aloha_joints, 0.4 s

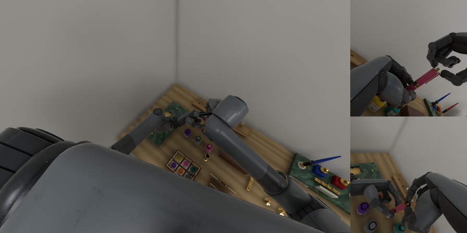R joints 19 28 -54 127 5 -92 55, 440 -18 214, -6 0 -100, 98 18 -6, 4, tips 17 30 108, 25 58 109, 6 44 71, -13 40 63. L joints -7 18 -20 96 112 -44 -10, 441 -12 143, -17 -99 -1, -99 17 -1, 8, tips 17 -34 123, 25 -59 125, 6 -59 124, -14 -42 56. Torso joints 791. Base. Head 20 60. Camera 113 23 729, 47 17 -87, 34 -94 0
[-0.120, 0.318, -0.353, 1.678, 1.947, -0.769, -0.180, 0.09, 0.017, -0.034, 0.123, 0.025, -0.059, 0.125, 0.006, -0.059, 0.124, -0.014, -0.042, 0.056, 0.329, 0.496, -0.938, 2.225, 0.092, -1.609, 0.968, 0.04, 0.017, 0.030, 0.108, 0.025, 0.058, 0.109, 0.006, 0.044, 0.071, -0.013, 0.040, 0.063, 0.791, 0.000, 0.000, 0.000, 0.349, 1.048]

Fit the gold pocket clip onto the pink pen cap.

[-0.120, 0.318, -0.353, 1.678, 1.947, -0.769, -0.179, 0.00, 0.021, -0.056, 0.115, 0.024, -0.046, 0.120, 0.006, -0.050, 0.120, -0.013, -0.042, 0.057, 0.329, 0.496, -0.938, 2.225, 0.092, -1.609, 0.968, 0.09, 0.017, 0.026, 0.108, 0.025, 0.062, 0.109, 0.006, 0.044, 0.071, -0.013, 0.040, 0.063, 0.791, 0.000, 0.000, 0.000, 0.347, 1.046]
